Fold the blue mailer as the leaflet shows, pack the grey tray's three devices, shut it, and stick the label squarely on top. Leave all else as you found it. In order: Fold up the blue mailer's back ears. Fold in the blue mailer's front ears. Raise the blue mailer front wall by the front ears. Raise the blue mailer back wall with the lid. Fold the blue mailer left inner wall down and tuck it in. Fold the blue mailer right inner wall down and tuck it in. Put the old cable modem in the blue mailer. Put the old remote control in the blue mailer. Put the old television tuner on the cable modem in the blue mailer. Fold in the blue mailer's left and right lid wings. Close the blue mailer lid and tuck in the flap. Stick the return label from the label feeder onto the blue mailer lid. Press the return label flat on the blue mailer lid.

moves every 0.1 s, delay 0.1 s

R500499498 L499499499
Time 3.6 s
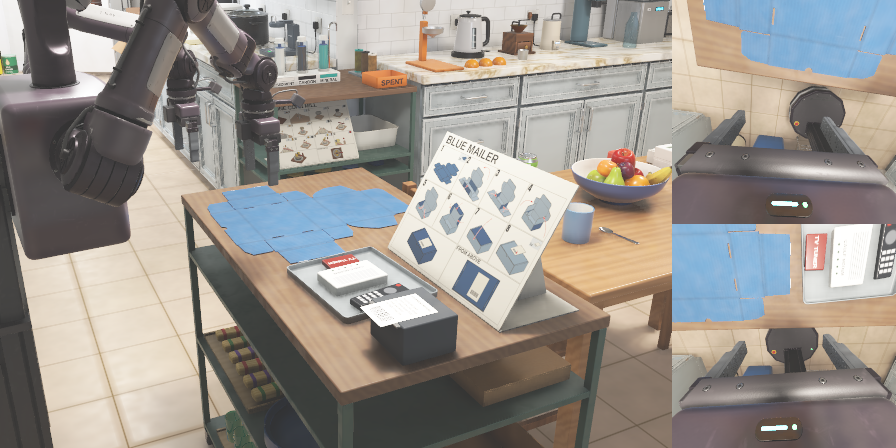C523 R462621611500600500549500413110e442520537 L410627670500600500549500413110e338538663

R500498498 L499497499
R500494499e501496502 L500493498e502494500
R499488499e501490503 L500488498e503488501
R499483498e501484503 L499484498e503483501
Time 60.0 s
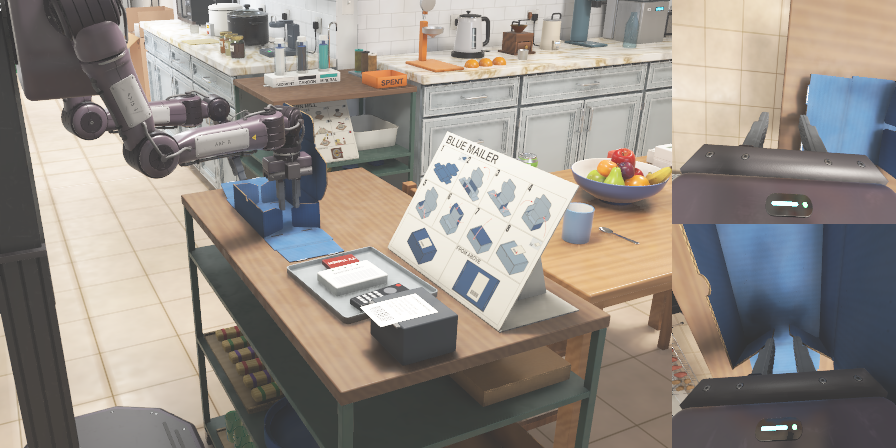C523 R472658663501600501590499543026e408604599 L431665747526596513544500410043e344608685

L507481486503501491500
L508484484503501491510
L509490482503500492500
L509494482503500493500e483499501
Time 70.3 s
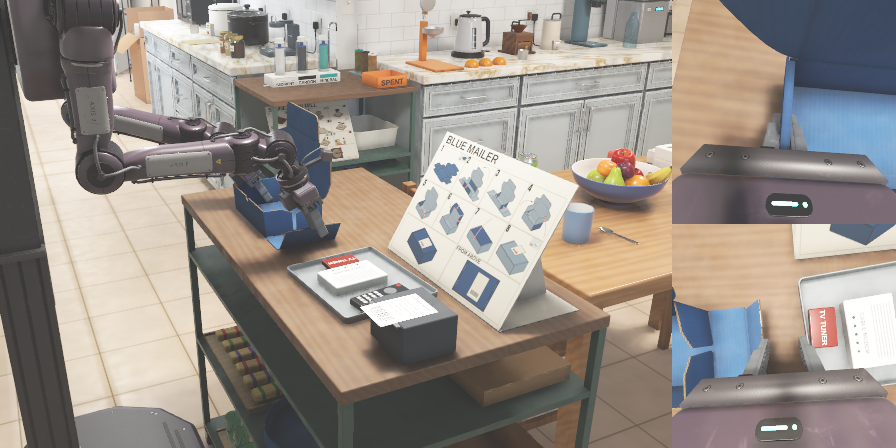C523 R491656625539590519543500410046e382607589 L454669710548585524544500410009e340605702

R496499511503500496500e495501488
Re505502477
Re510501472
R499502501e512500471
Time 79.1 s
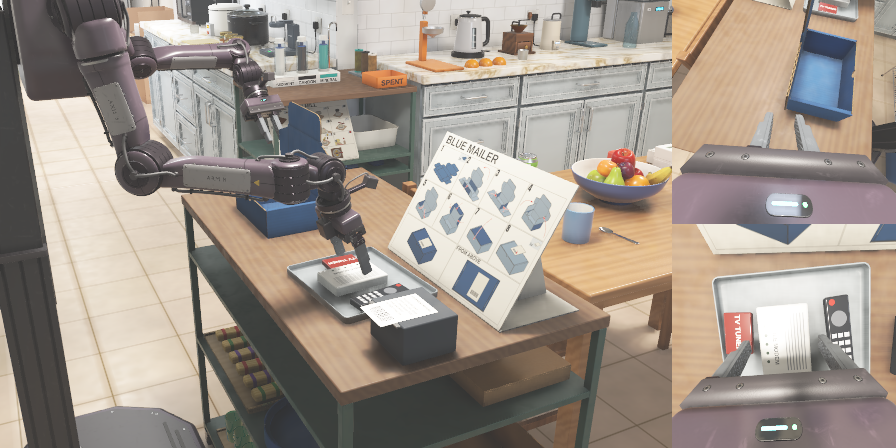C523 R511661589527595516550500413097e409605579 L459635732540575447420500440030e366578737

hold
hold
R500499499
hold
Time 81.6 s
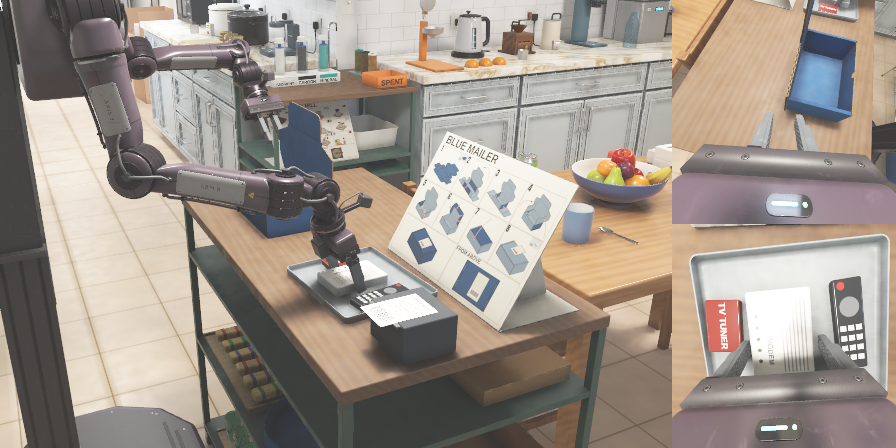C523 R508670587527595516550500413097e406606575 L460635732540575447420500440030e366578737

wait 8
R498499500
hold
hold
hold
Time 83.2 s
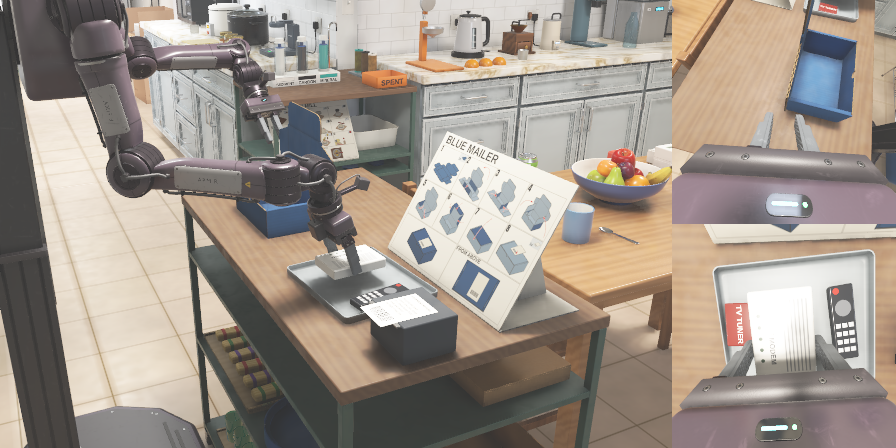C523 R506659590527595515549500413085e405606580 L460635732540575447420500440030e366578737

R475474539500502500500
R474482541500502500500
R473489542
R473493543501501500500
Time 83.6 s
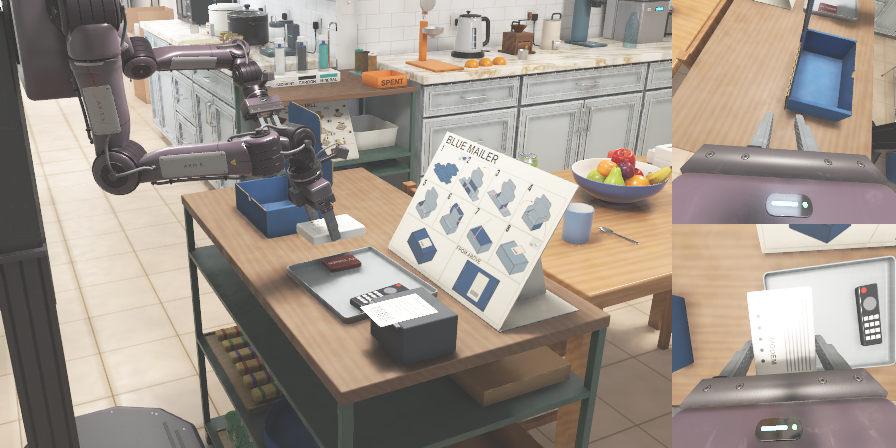C523 R493649610527595514547500412085e393608586 L459635732540575447420500440030e366578737

R473496543501502500500
R473496543
R474496544500501500500
R475496545500501500500
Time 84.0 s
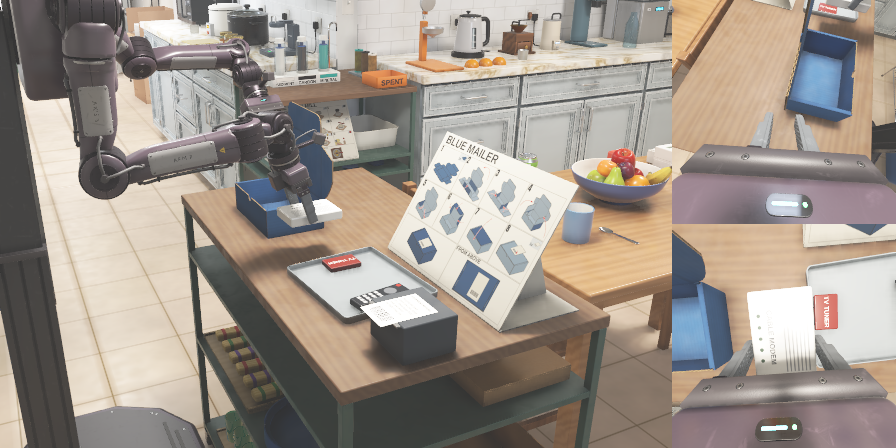C523 R482648627527595514545500411085e389608580 L460635732540575447420500440030e366578737

R477498546501501500500
R479498546
R480498547
R481498547
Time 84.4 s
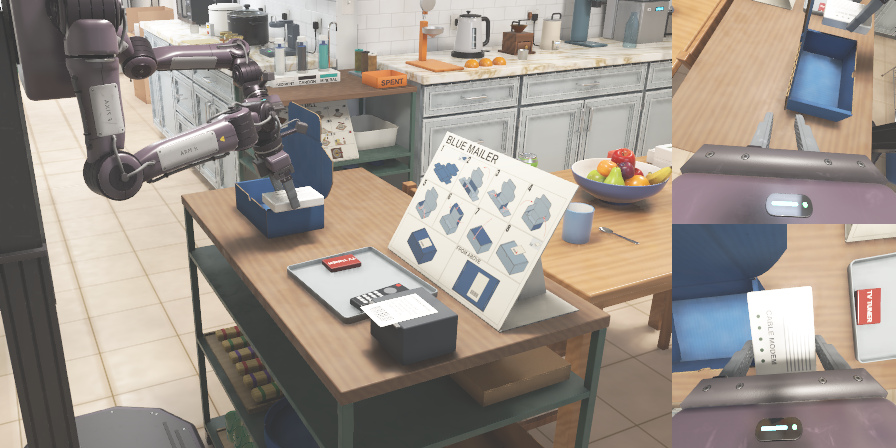C523 R472647648527595513543500410085e395607575 L460635732540575447420500440030e366578737

R481499547
R480499548
R480498548
R480498547
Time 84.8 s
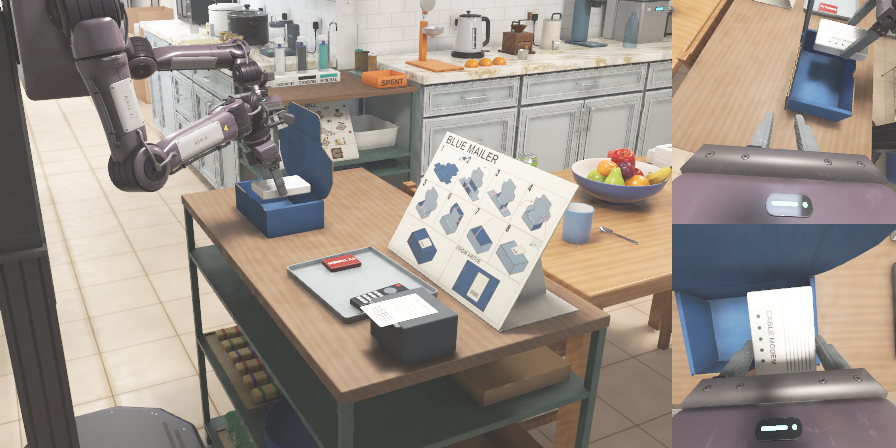C523 R462647672528595513543500410085e408606584 L460635732540575447420500440030e366578737

R480498547
R482498543
R489497525
R496498507
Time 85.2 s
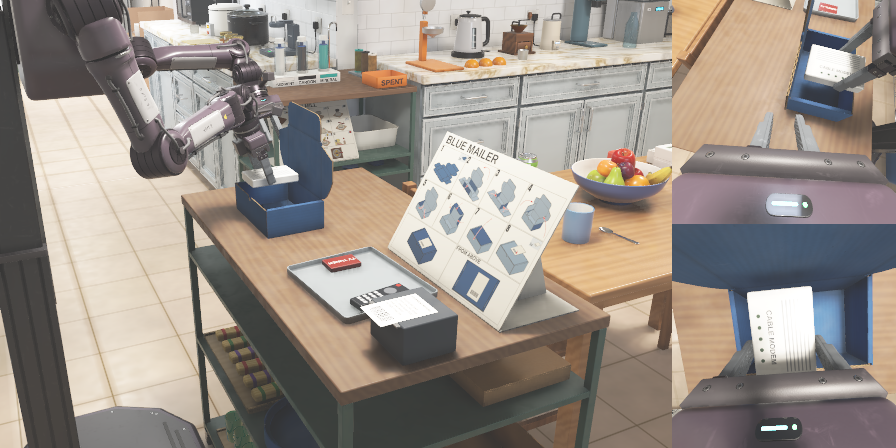C523 R455647690528595513544500410085e413603596 L460635733540574447420500440030e366578737

hold
hold
hold
hold
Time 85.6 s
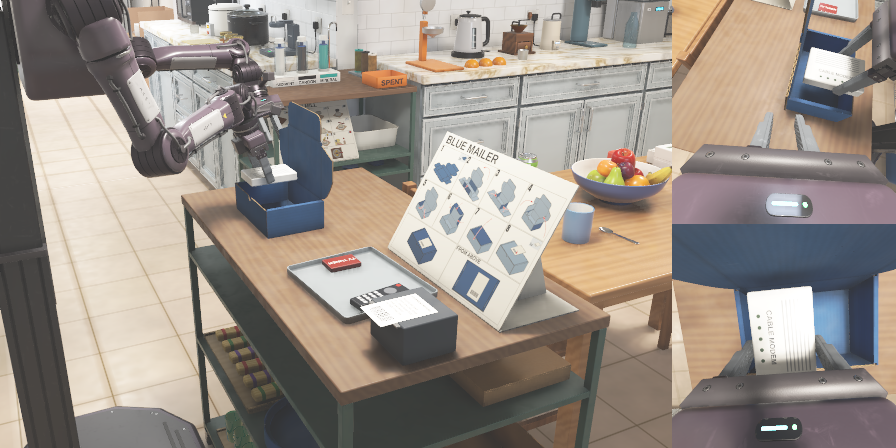C523 R455647690527595514544500410085e413603596 L460635732540575447420500440030e366579737

hold
R499499498
hold
hold
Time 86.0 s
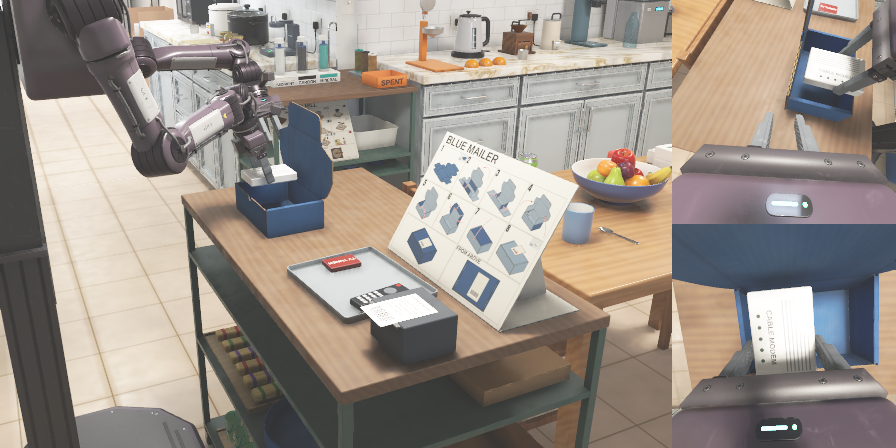C523 R455647690527595514544500410085e413603596 L460635732540574447420500440030e366578737

R500498498
hold
R501505500
R504518503
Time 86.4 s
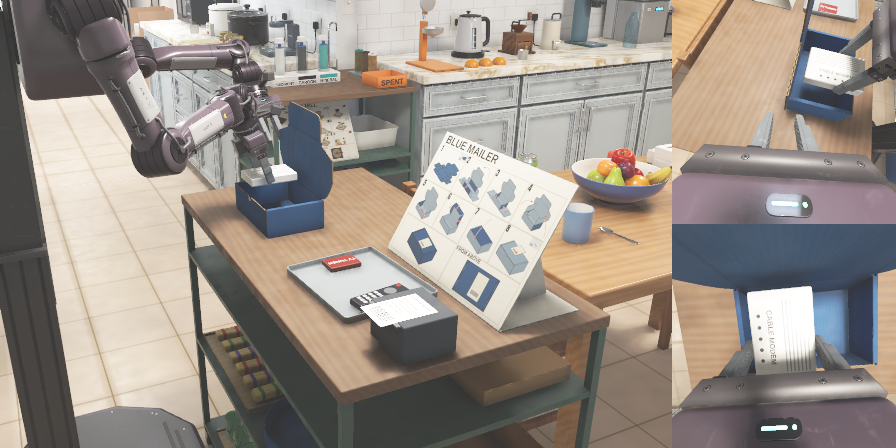C523 R455648690527595514544500410085e413603596 L460635732540575447420500440030e366578737

R505526503
R504528502
R503528501e507497504
R501528500
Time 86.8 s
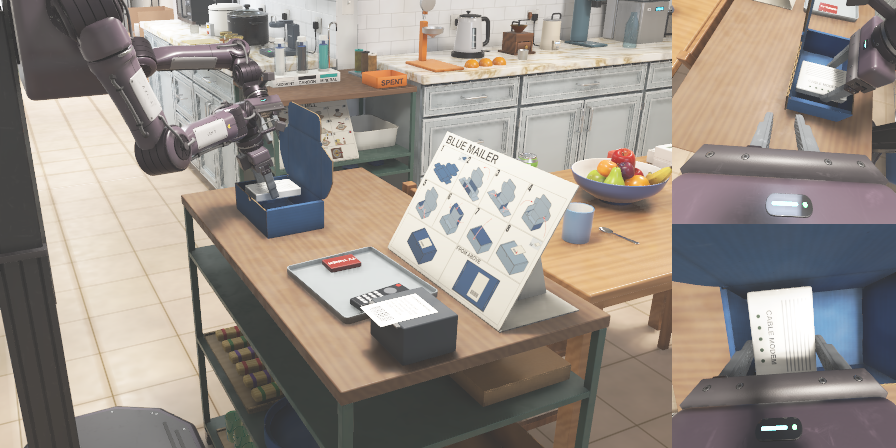C523 R457661692528595514544500410085e415602598 L460635732540575447420500440030e366579737

R500524498
R500516499
R500508499500499500511
hold
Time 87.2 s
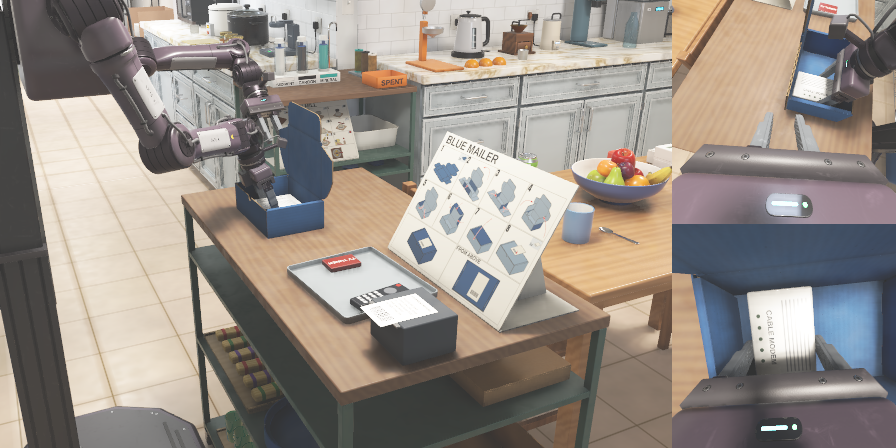C523 R458670692527595514544500410085e416601598 L460635732540575447420500440030e366579737

hold
hold
hold
hold
hold
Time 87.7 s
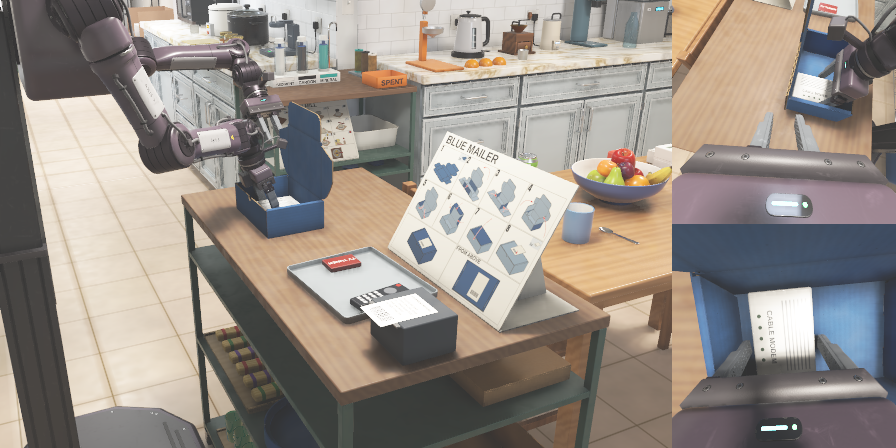C523 R458670692527595514545500410096e416601599 L460635732540575447420500440030e366579737

hold
R497478497501500499500
R494456496501500498464
R495450492501499498500
R498455486501499498500
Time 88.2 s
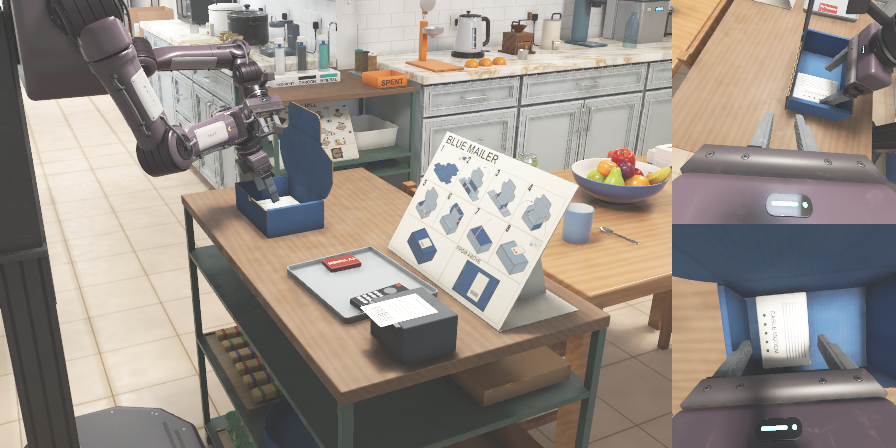C523 R456655690529594515545501411095e414603594 L460635732540574447420500440030e366579737

R508469473501499498500
R517486460500499498500
R522496453500499498500
R522498453501499498500
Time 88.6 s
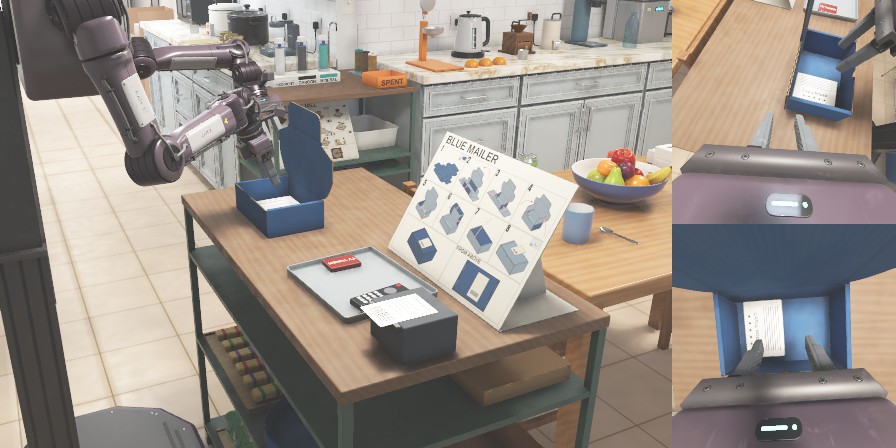C523 R461646678531593517546500411060e412604586 L459635732540574447420500440030e366579737

R521499454501499498500
R521499454500499498500
R521499454500499498500
R521499454501499498500
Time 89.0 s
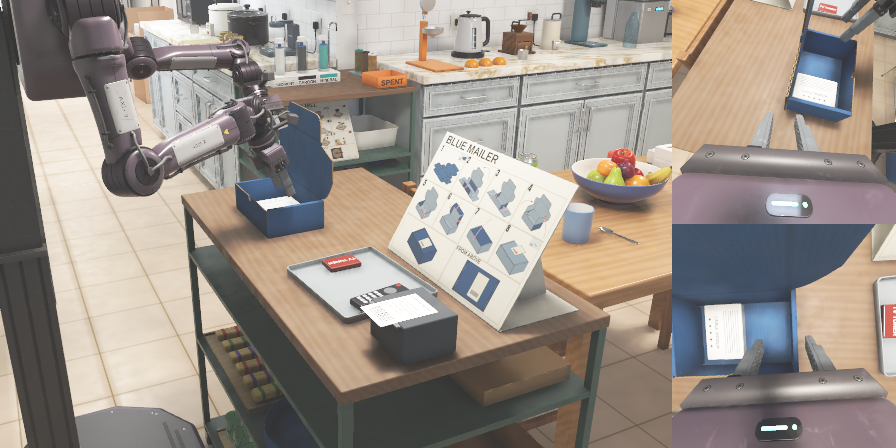C523 R472646658534592518548500412060e405606574 L460635732540575447420500440030e366579737

R522499454
R522499454500499499500e485502503
R523500455e491502509
R525501455499499500500e496502515
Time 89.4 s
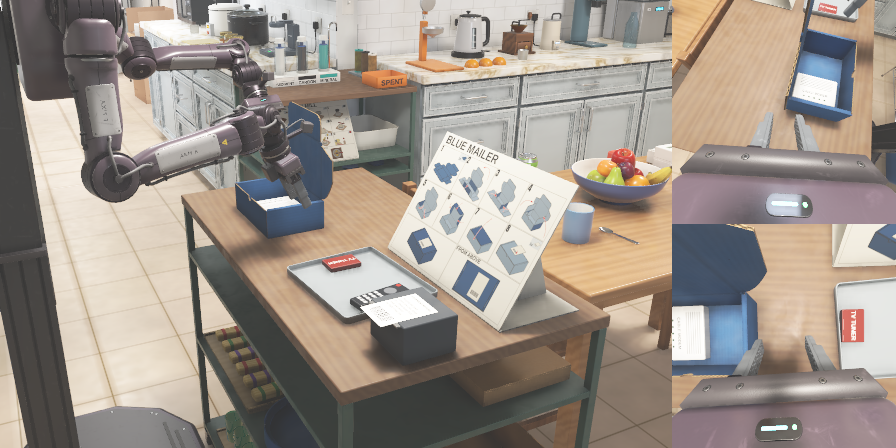C523 R484646635535592520550500413060e394607572 L459635732540575447420500440030e366579737

R525502456499499501500e502501520
R525501456499499501500e509500519
R525501456499499501500e516500516
R525502456e522499512
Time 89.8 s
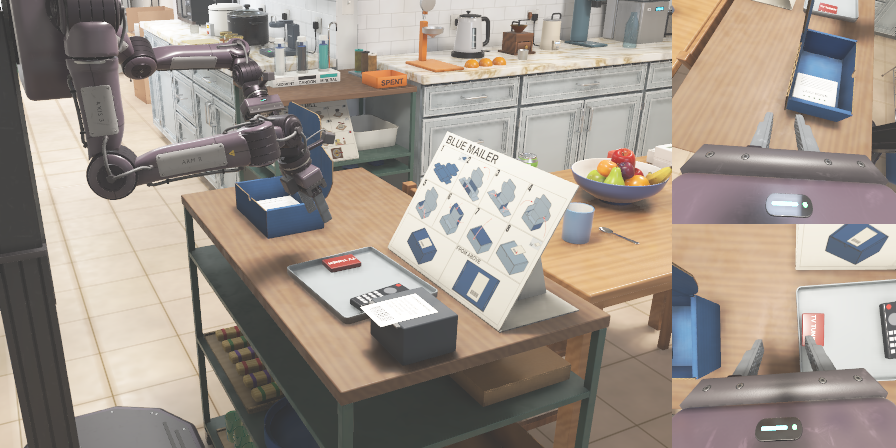C523 R495647616533592520552500415060e396608581 L460635732540575447420500440030e366578737

R525502456500499501500e526497507
R525501455499499501500e530495502
R525501455499499501500e531493495
R525501455499499501500
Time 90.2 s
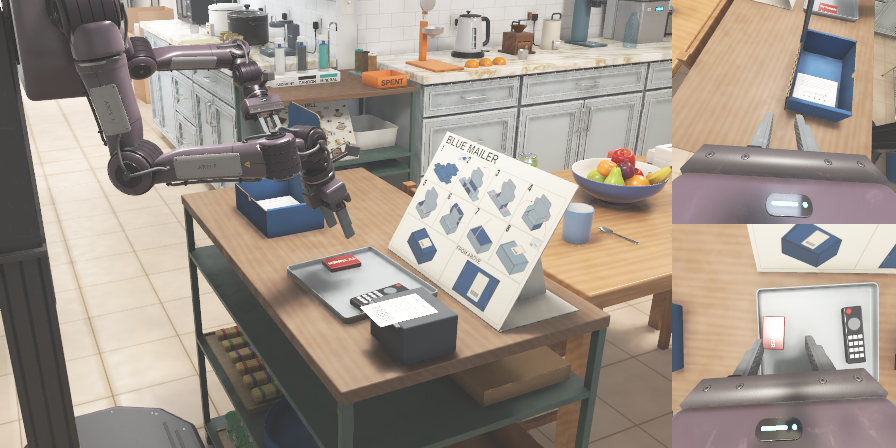C523 R507648597531593520554500416060e407606583 L460635732540575447420500440030e366579737

R525501456499499501500
R524502456499499501500
R524502456499499501500
R523506459499499501500
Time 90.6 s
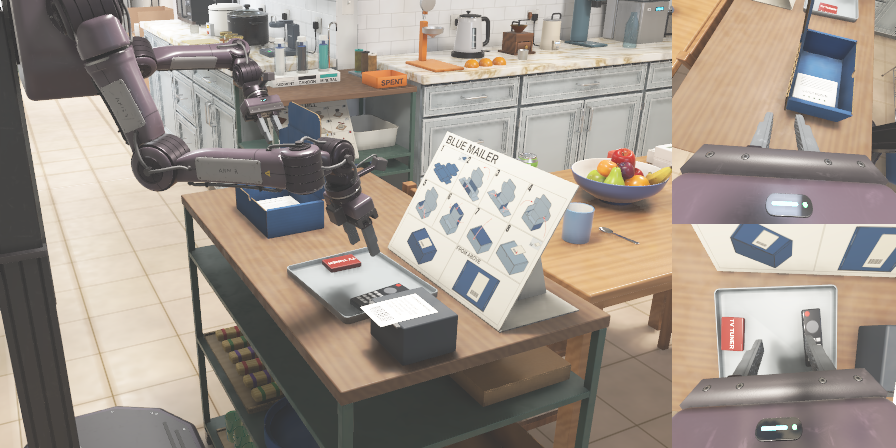C523 R519650577529594519555500417060e421601575 L460635732540575447420500440030e366578737

R515522472499499502500
R507535486498500503500
R501525495
R498508499
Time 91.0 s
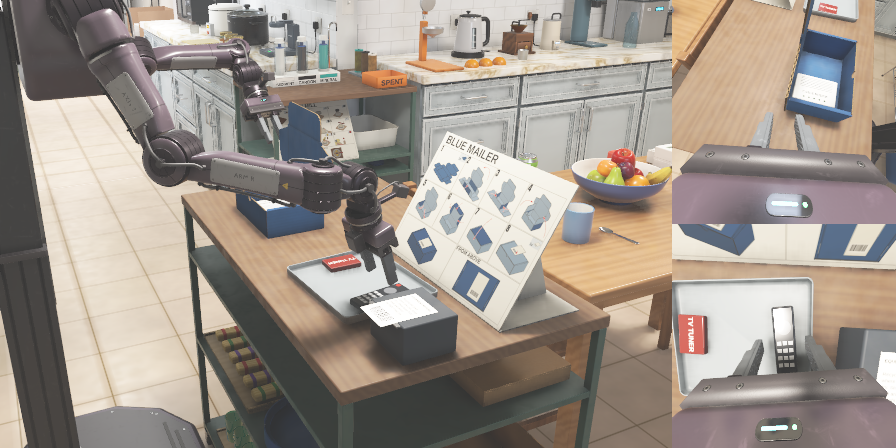C523 R525661569525595518556501417060e426596566 L460635732540575447420500440030e366578737

hold
hold
hold
hold
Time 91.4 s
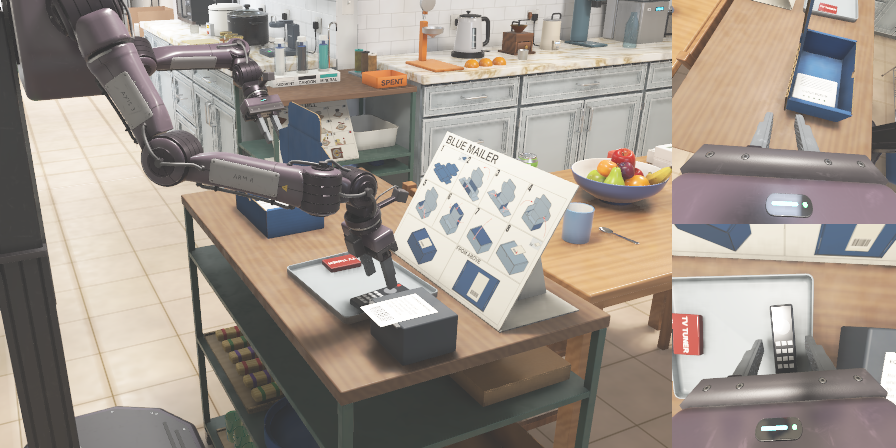C523 R524661569525595518556501417060e426597566 L460635732540575447420500440030e366578737

R499499501
hold
R498498501
hold
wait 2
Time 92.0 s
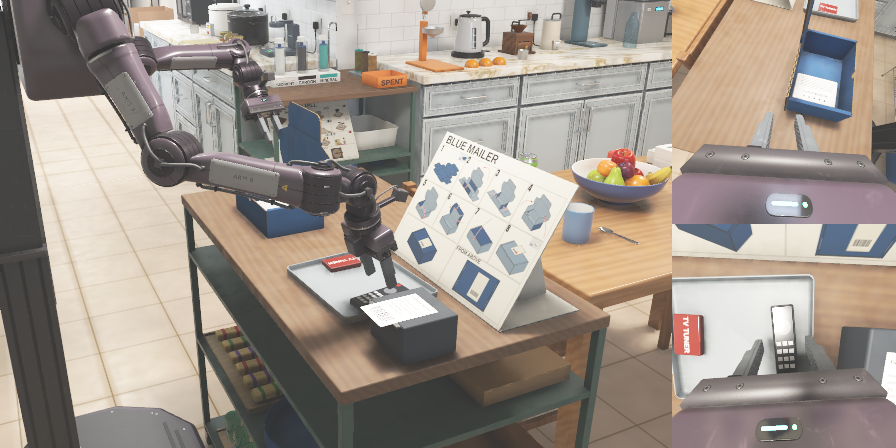C523 R524661570525595518556500417060e426597566 L460635732540575447420500440030e366578737

R498510500
R498520499
R498518499
R499511500
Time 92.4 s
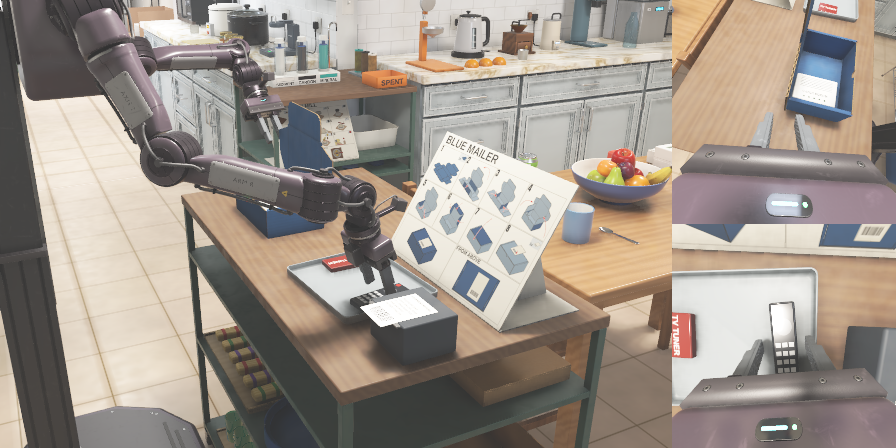C523 R524667569525595518556501417060e426597565 L460635732540575447420500440030e366578737

R498508500
R498508500
hold
R499500500
